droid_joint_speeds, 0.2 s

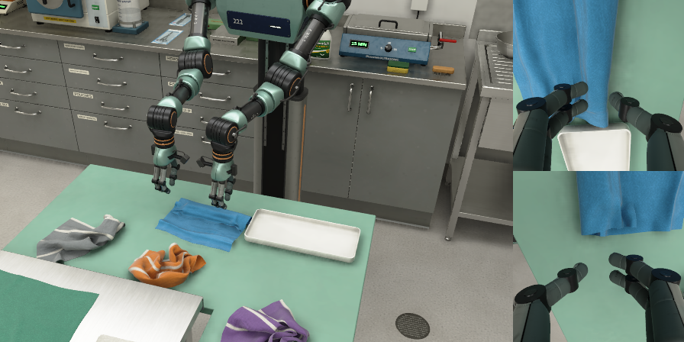R joints 39 -15 49 -12 -88 11, 594 -99 917, 1 0 -100, 100 -2 1, 24, tips 0 -21 145, 12 20 146, -12 20 146. L joints 39 -15 49 -11 -88 8, 594 96 918, 1 0 -100, -100 2 -1, 24, tips 0 21 145, 12 -20 147, -12 -20 146. Torso joints 861. Base. Camera 1763 705 1884, -77 -33 -55, -40 92 1

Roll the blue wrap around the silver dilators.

[-0.08, -0.01, 0.16, -0.01, -0.07, -0.03, 0.81, 0.000, 0.000, 0.000, 0.000, 0.000, 0.000, 0.000, 0.000, 0.000, -0.07, -0.03, 0.14, -0.04, -0.06, -0.01, 0.81, 0.000, 0.000, 0.000, 0.000, 0.000, 0.000, 0.000, 0.000, 0.000, 0.000, 0.004, 0.003, 0.00]
